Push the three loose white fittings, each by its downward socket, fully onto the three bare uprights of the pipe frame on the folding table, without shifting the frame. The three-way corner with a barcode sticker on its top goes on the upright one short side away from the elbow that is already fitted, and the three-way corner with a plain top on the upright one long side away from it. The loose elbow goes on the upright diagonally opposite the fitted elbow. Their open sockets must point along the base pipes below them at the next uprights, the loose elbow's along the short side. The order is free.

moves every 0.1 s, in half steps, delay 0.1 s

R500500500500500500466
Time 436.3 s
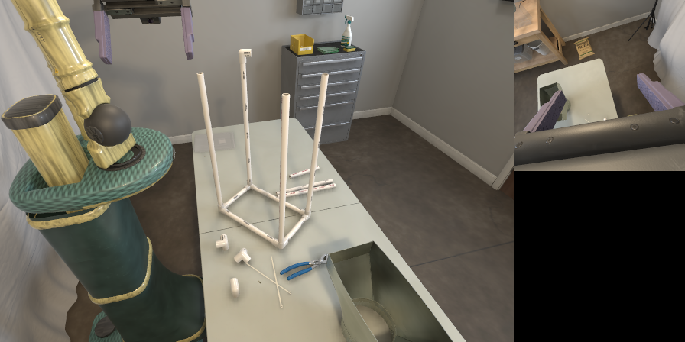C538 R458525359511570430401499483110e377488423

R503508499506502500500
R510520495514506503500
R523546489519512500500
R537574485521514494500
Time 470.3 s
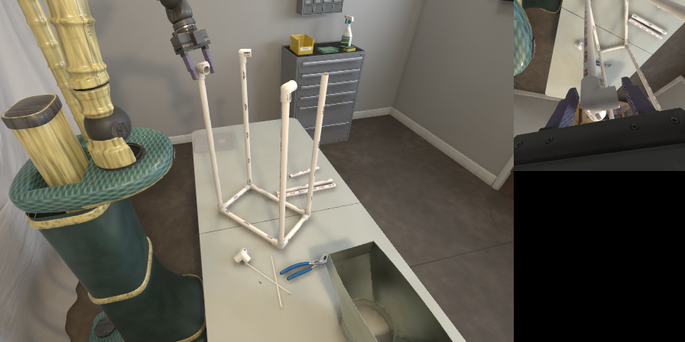C538 R456568472531592476561500579066e399486424

R497446489
R497460489
R499476491500500500460
R500490494500500500460
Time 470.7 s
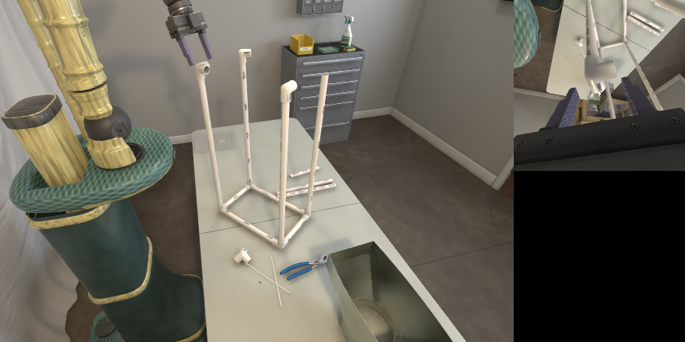C538 R455557470531592477561500579066e396486420

R499498497500500500460
R498500499500500500469
R500502500
R500510500
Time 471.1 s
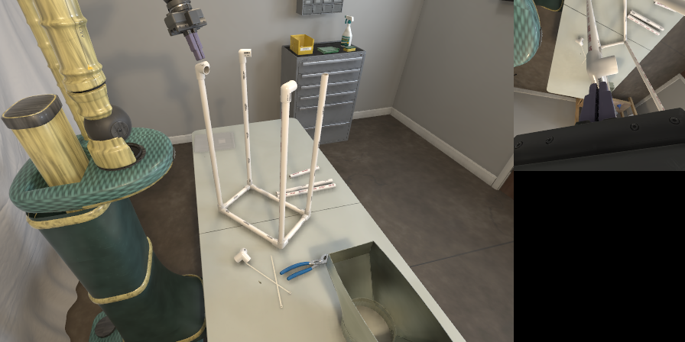C538 R455556469531592477561500579000e395486419

R500518500
R500520500
R496518499
R500522500
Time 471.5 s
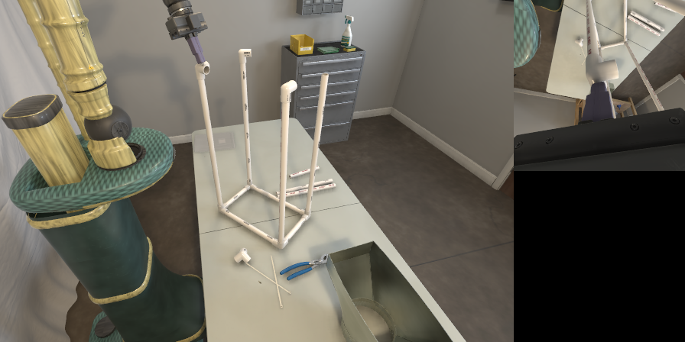C538 R455559470531592477561499579000e396486420

R506528500
R506532500
R504536499
R504538499
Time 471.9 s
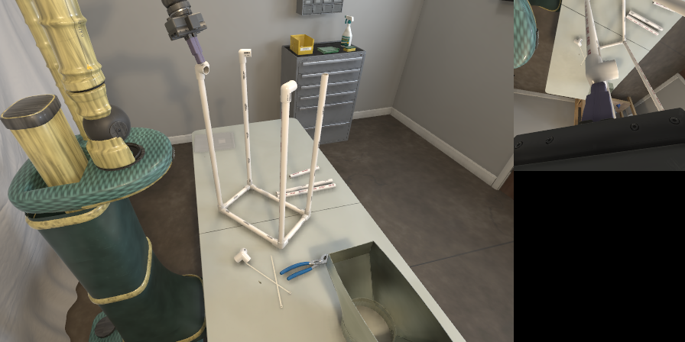C538 R455559470532592477561498579000e396486420

hold
hold
R504544499
R504548499
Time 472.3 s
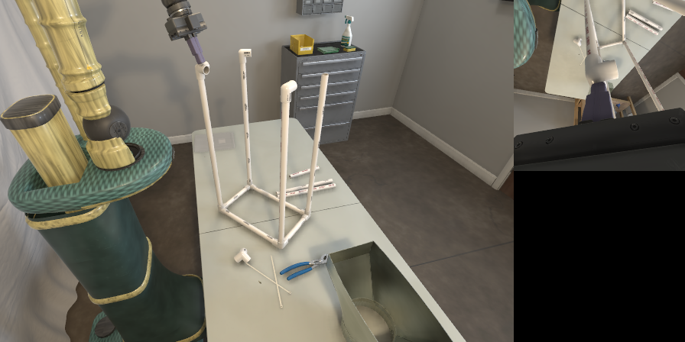C538 R455559470532592477561498579000e396486420

R504550499
R505502504500500500510
R505502504499500502505
R504504501500500500500
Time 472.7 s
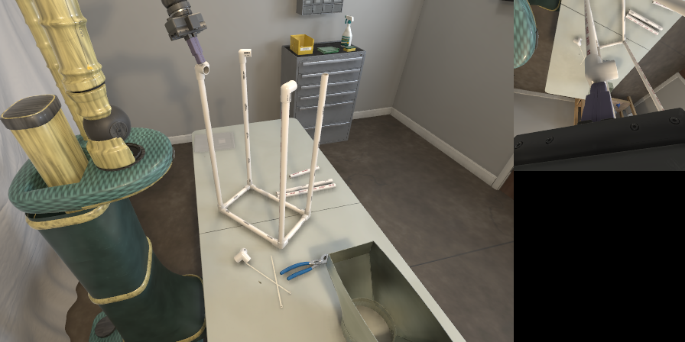C538 R456559470532592477561498579008e396486420

hold
hold
R502514501
R498524499499500502500
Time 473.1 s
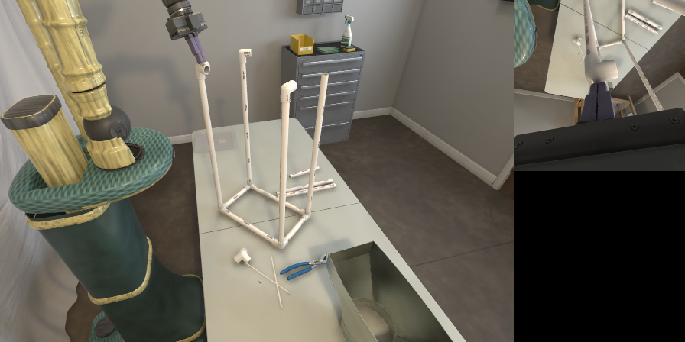C538 R456559470532592477561498579000e396486420

R499532497
R503542499499500504500
R504550499
R505558497498500506500
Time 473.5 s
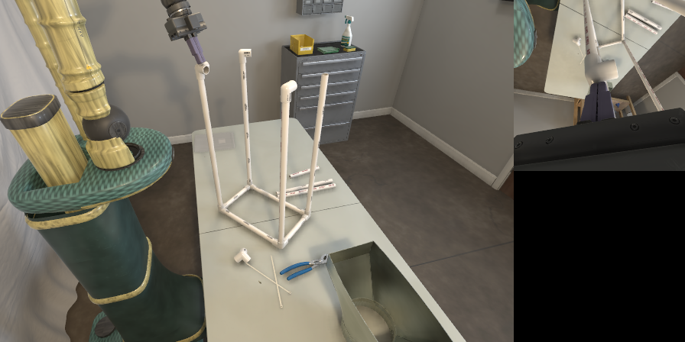C538 R455559470533592477561497579000e396485420

R505502504500500500500
R506500506
hold
hold
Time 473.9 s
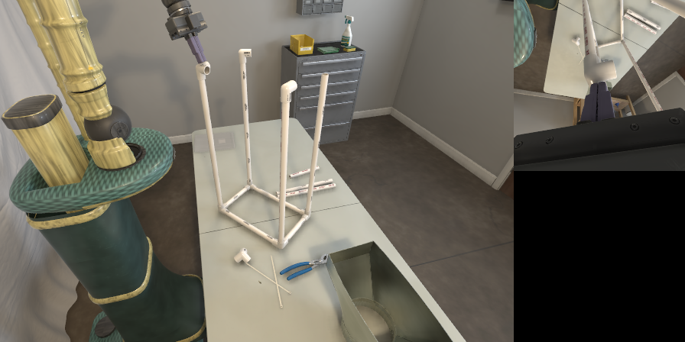C538 R456559471533591477561497579000e396486420

hold
hold
hold
hold
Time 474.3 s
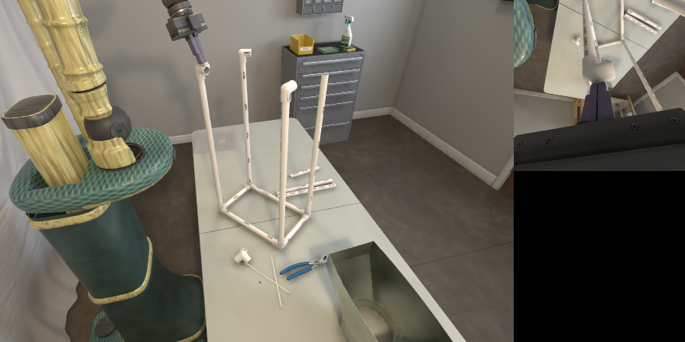C538 R456559470533592477561497579000e396486420

R496502499
hold
hold
hold
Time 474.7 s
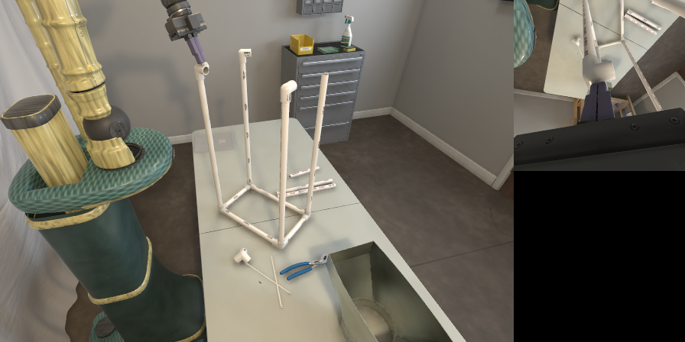C538 R456559470533592477561497579000e396486420

hold
hold
R498474499
R496448494501504503500
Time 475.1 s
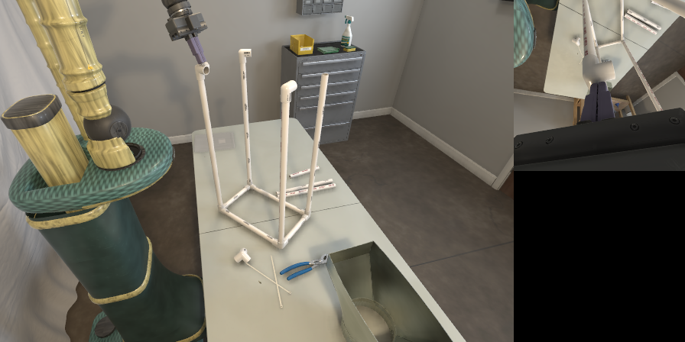C538 R456559470533592477561497579000e396486420

R499440470506508508500
R509454442509512511540
R522490421507512511540
R530526411508510509540
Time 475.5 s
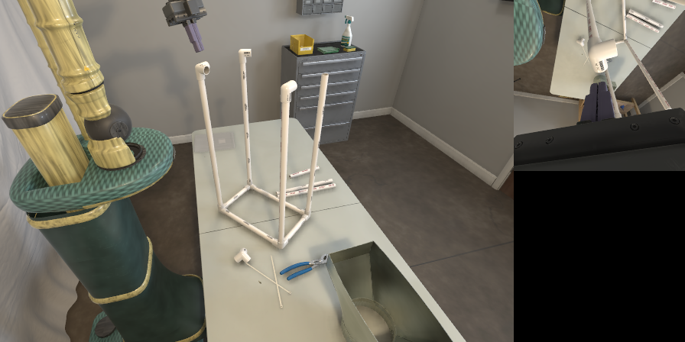C538 R457549464527594479565498576004e393486415

R533548412506508508540
R538556416504506508540
R540558418504504506527
R538560418503502503500
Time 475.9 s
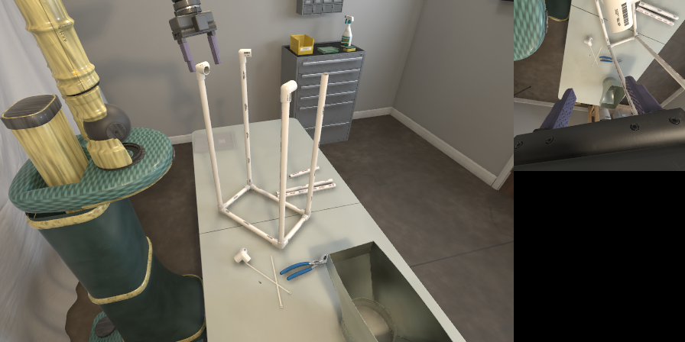C538 R464557445520596482570499571084e390486411

R533562418503500503500
R535564421503500503500
R538568422501500503500
R538568424501500503500
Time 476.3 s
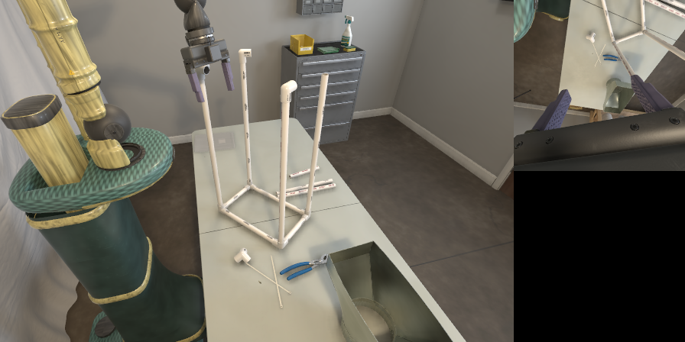C538 R471571427516598485571499571092e393486412

R536568423501500503500
R534568423
R532568428500498500500
R532566435
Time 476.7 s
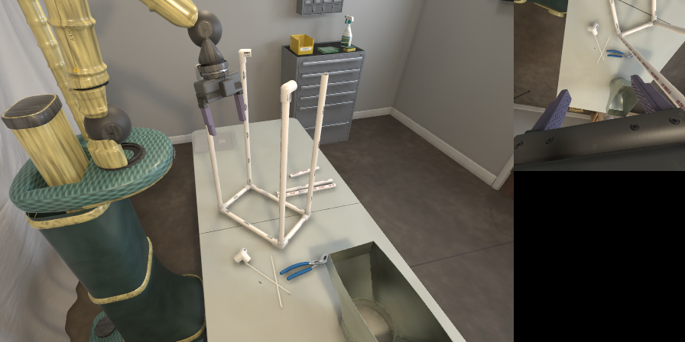C538 R479586410514598487571499571092e405486419

R526564439500498500500e587516529
R528566440499496502500
R532570437
R533576433500496500500
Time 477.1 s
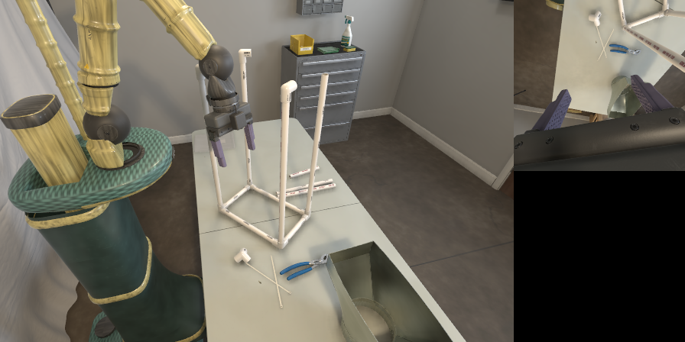C538 R486601397514598487569500572092e424490424

R530580434
R527582437501496498500
R528586442499494497500
R526588446499494497500
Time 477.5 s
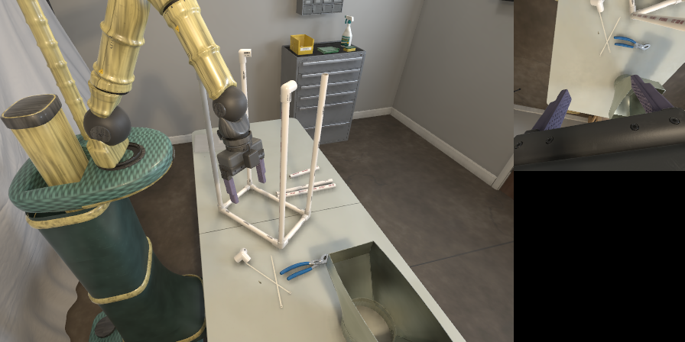C538 R492618382514598488568500574092e445499416

R523592451499494497500
R520596454497492495500
R511598461496492494500
R509602473496492494500
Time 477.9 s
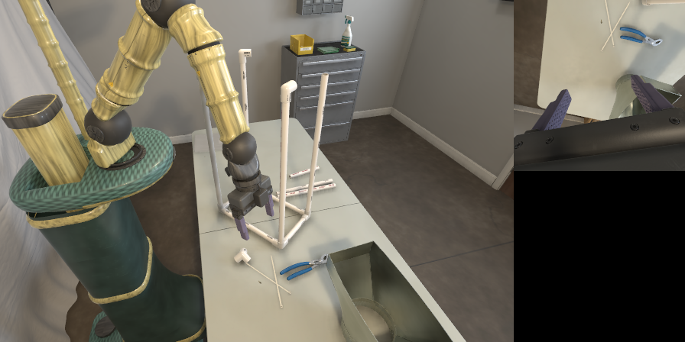C538 R497639371516598487564500577092e459512399

R504606493496492494500
R496606507494492492500
R483598526495494490500
R472592541495496490500
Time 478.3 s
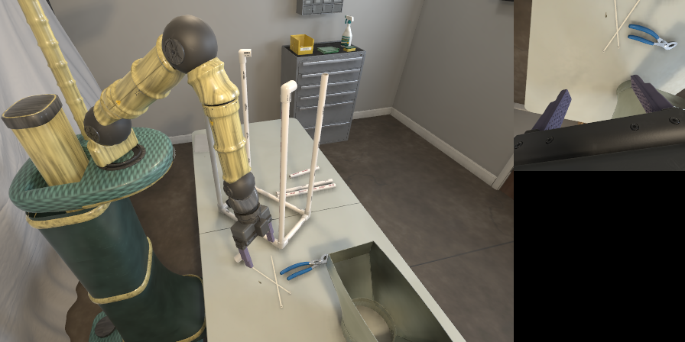C538 R498662368521596484559500580092e470529384

R465582556494496492500
R460572565494496492500
R455564573494498492500
R453558577494500492500
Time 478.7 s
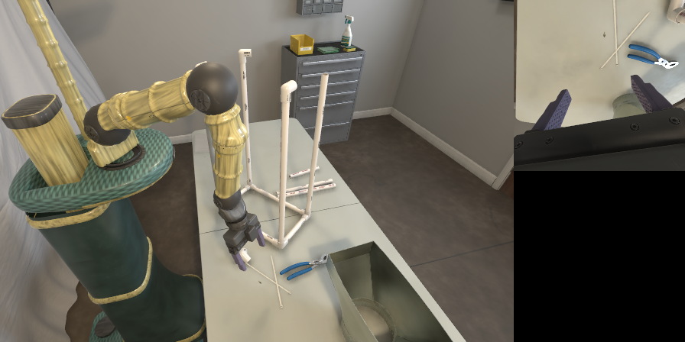C538 R491681379528594481557500582092e478548381

R453552579494500492500
R452550581496500492500
R452552581496500494500
R457554578496502494500e525606565
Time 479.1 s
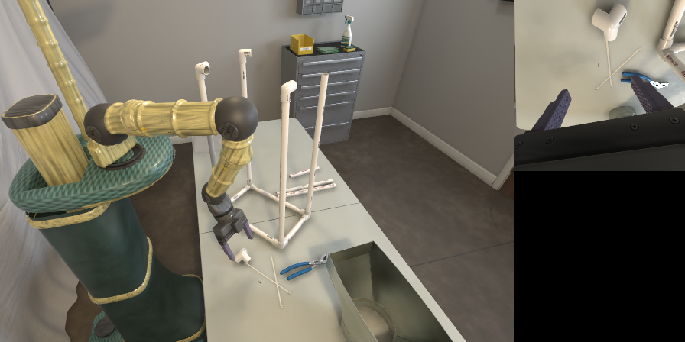C538 R481693397533592478557500582092e488568390

R462556570497502495500
R467556554497502497500
R483554532
R497548516
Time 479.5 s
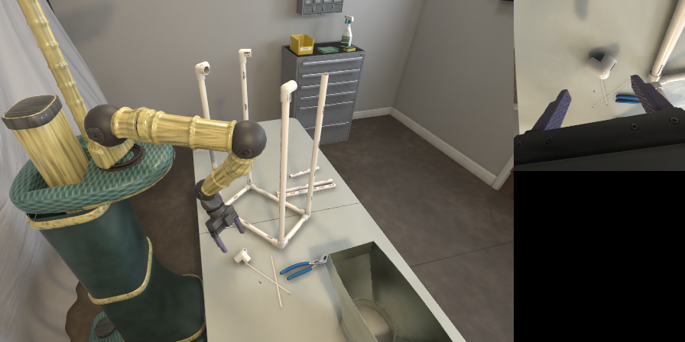C538 R472705412536590474558500582092e492590403

R501528504
hold
R500500500
hold
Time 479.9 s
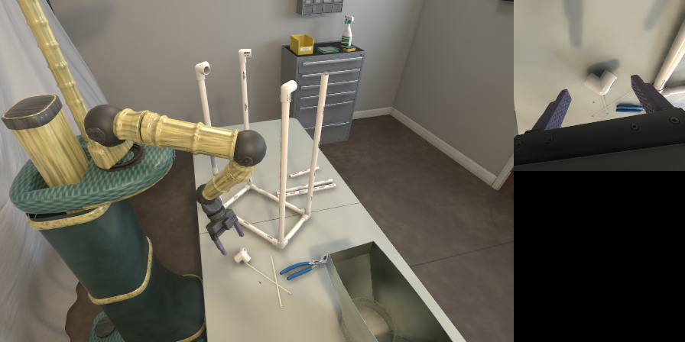C538 R472712414536590474558500581092e492597406

R503500499
R508508494501500498500
R515518488
R520528484
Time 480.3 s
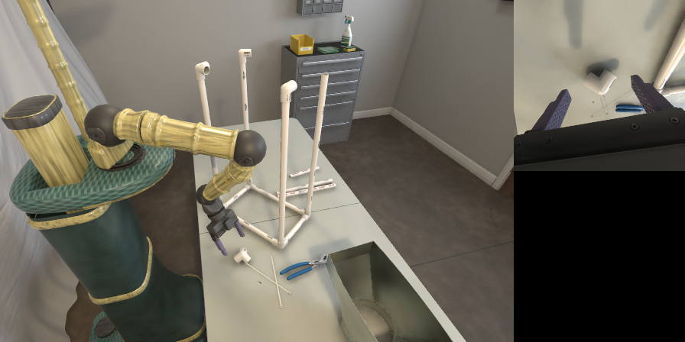C538 R473712413537589474558500581092e492597405

R523532482
R520534484
R519532487501498498500
R514528490
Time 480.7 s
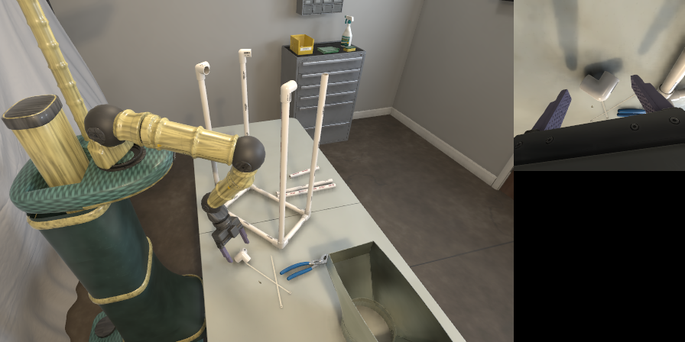C538 R478719410537589474558500581092e491600403

R509520492500500500500
R503510497e496508494
Re496504492
R500500500
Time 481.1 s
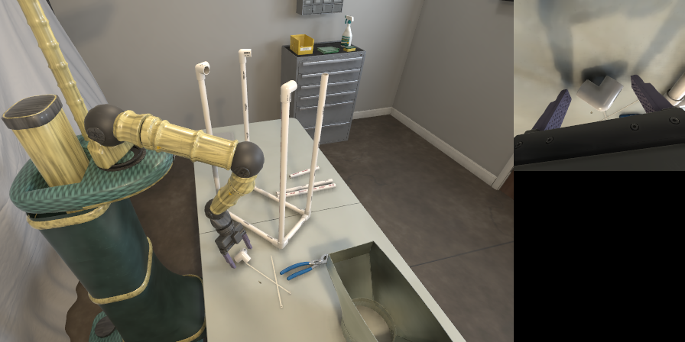C538 R480724408537589474558499582092e490603402

R502500501500500500460
R500498500500500500460
R500498500500500500460
R500500500500500500490
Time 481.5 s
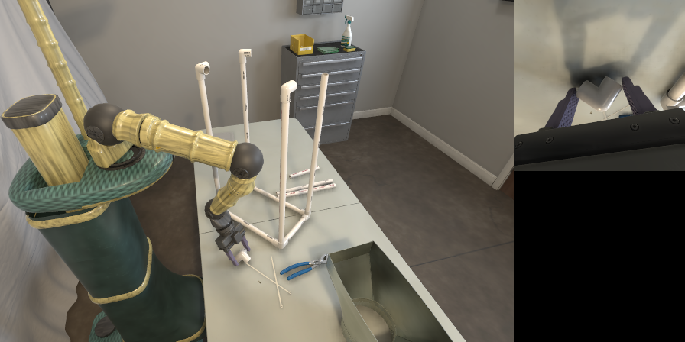C538 R480724408537589474558499582065e489604401

R500500500500500500490
R498500499500500500490
hold
hold
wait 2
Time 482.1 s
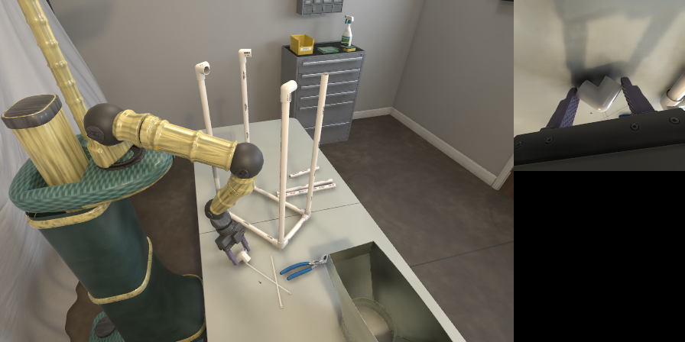C538 R480724408537589474558499582064e490604401

R497486497504500508500
R494474492510502514500
R489476488516502522500
R488484485518502527500
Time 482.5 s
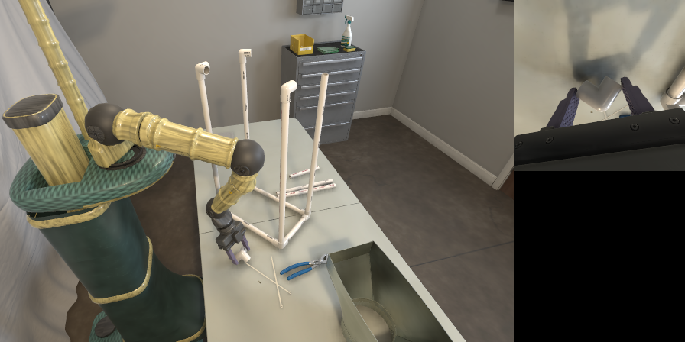C538 R479721408532592477558500581064e490599399

R490490486520504530500
R490492486520504530500
R488492485520504528500
R488494485520504528500
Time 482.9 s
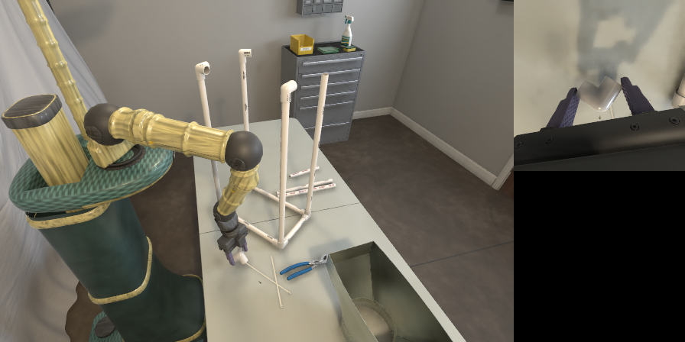C538 R477719405512599491560500580064e489588390

R487496487518502527500
R487498487518502527500
R487498489518502527500
R487498489516502527500
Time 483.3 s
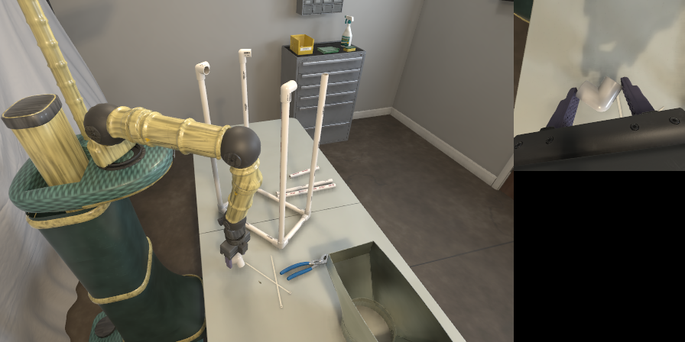C538 R474718402492599506562501579064e488583386

R487500489516504528500
R489504490516504528500
R492506491515502524500
R491510495514500521500
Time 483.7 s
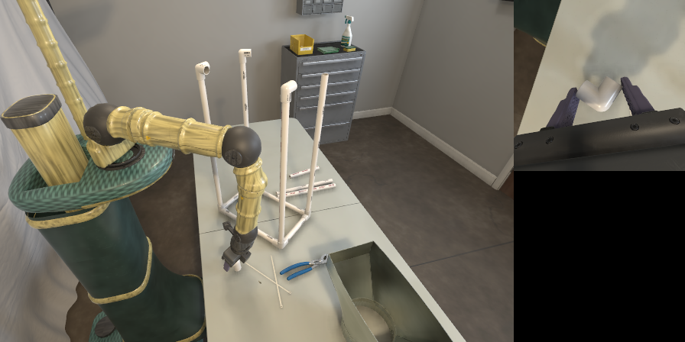C538 R472718399472594519564503577064e489585389

R492512497510500516500
R496512499504500508500
R500508500501500503500
hold
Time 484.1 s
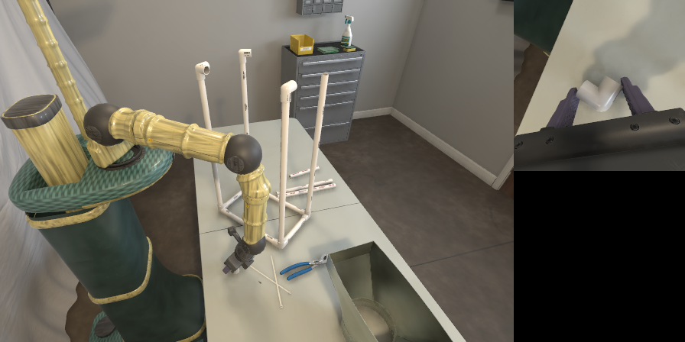C538 R471721398462589526563505577064e489591390

hold
R500500500
hold
hold
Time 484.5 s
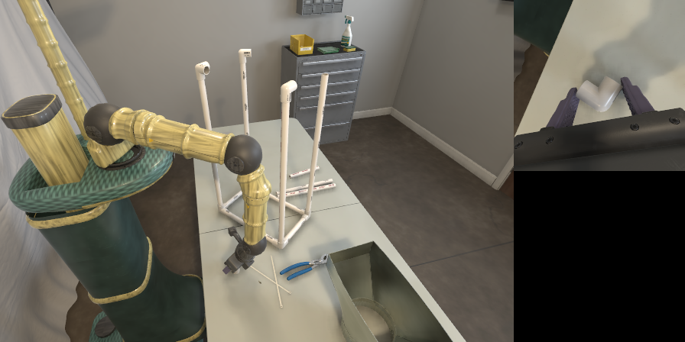C538 R471721398461588526563505577064e489591390

hold
R500500500500500500520
R498500499
hold
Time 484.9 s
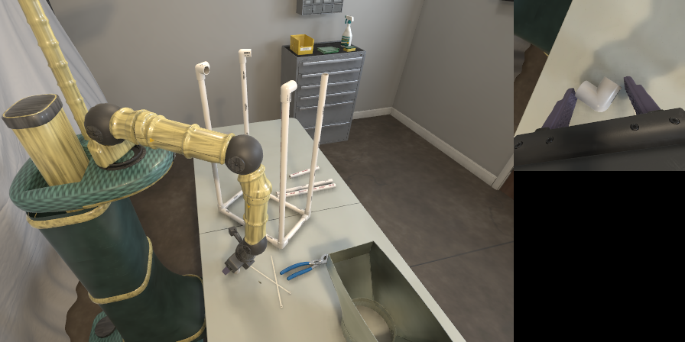C538 R471721399461588526563505578083e489591390

hold
R503498499
R509480492499498497500
R515460486496494492500
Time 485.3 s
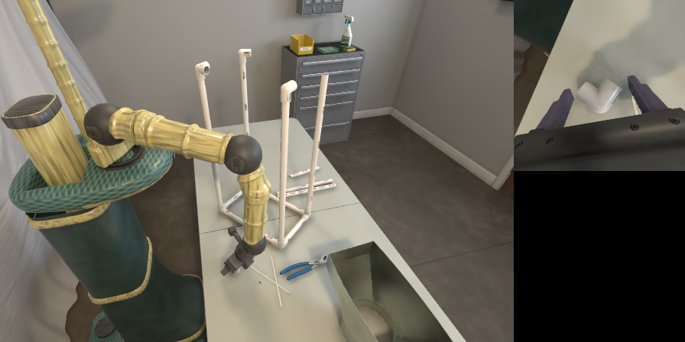C538 R471720398461589526563505578084e489591390

R515454486492486485500
R510462489488480479500
R501472492487476475500
R496480494490474473500
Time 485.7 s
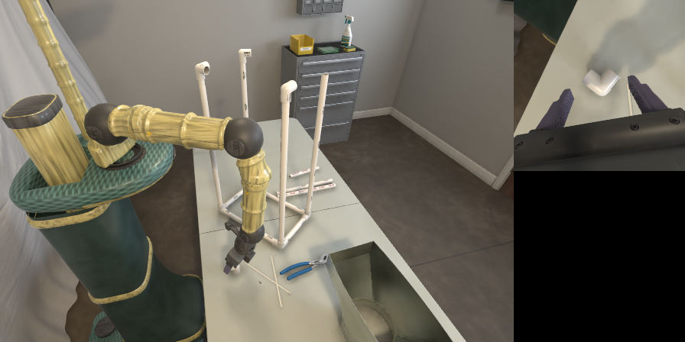C538 R474712395470594515554503584084e489580390

R495486496490476473500
R494490500490476473492
R489494501490474472500
R487496500492474472500
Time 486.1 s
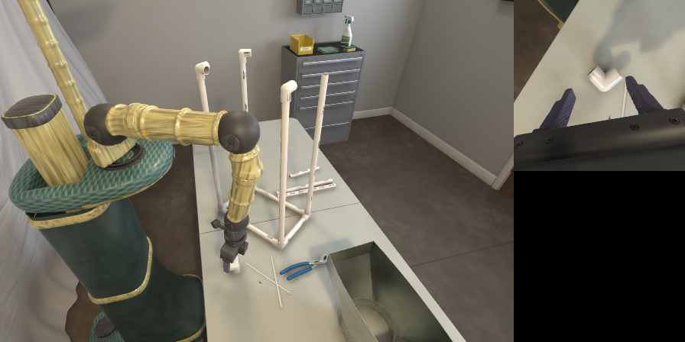C538 R472709395489599504537501593076e488573387

R487496502494476473500
R489498503495476471500
R488498504495476471500
R486500504495476471500
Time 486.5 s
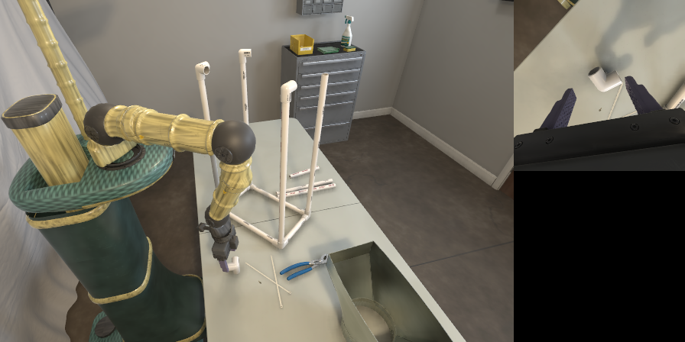C538 R469708395510599499519499598076e485576380

R486500504497476470500
R486500504499476470500
R490500505501478473500
R494502506500480475500
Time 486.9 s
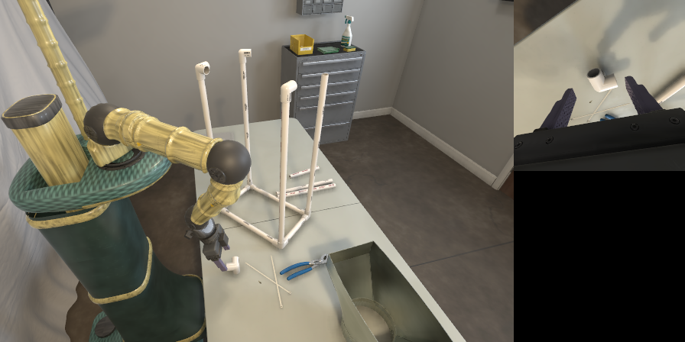C538 R466708396531595500500499600076e482585373

R496502505501482479500
R497502501501486485500
R500500500501492492500
R500500500499498496500
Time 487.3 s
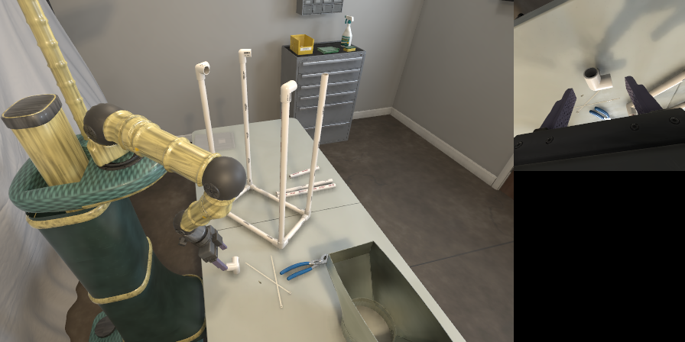C538 R466709397544590505488500599076e479593369

hold
hold
R513510500
R523522501
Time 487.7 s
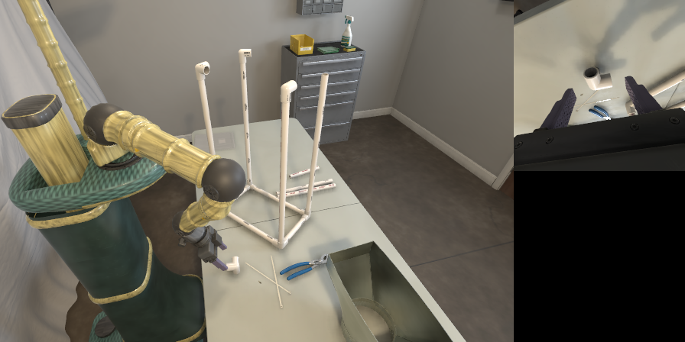C538 R466709397545589505488500599076e479594369

R531534502
R535540501500502500500
R532540500
R525538502
